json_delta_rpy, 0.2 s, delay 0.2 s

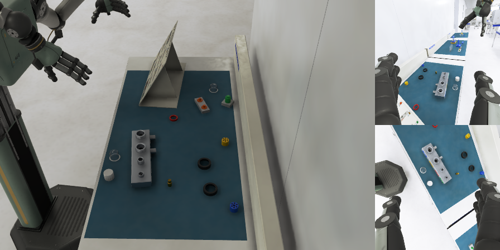R 398 -203 1377, 37 23 -90, 91 -27 31, 126, tips 0 -75 145, 23 74 147, 0 74 147, -23 74 147. L 395 286 1368, 47 -88 -6, -88 -45 -16, 126, tips 0 76 145, 23 -74 147, 0 -74 147, -23 -74 147. Base. Camera 950 -1206 2095, -11 74 -66, 99 14 -1

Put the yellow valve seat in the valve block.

{"right": {"position": {"x": 2.0, "y": -0.8, "z": -0.7}, "rotation": {"roll": 0.1, "pitch": 0.1, "yaw": 0.0}}, "left": {"position": {"x": 2.1, "y": -0.7, "z": -0.4}}, "base": {"forward": 41.4, "left": -32.8, "turn_left": 1.2}}
